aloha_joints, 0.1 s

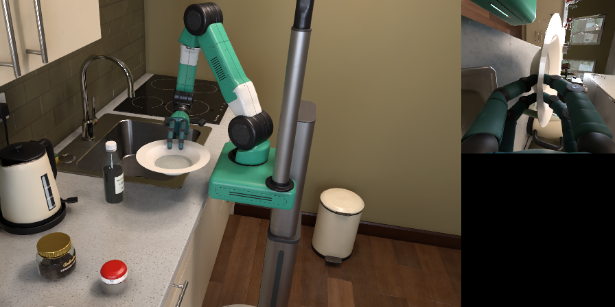R joints 27 29 142 -129 -74 7, 294 90 308, -15 92 -37, -6 37 93, 0, tips 19 -5 145, 18 8 147, -18 9 148, -18 -6 146. Torso joints 823. Camera -58 1290 953, 12 -88 -47, -98 -17 7
[0.478, 0.511, 2.480, -2.252, -1.283, 0.123, 0.00, 0.019, -0.005, 0.145, 0.018, 0.008, 0.147, -0.018, 0.009, 0.148, -0.018, -0.006, 0.146, 0.823]

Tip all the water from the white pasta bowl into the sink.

[0.679, 0.550, 2.453, -2.295, -1.288, 0.120, 0.00, 0.018, 0.016, 0.133, 0.018, -0.030, 0.117, -0.018, -0.034, 0.115, -0.018, 0.031, 0.120, 0.823]
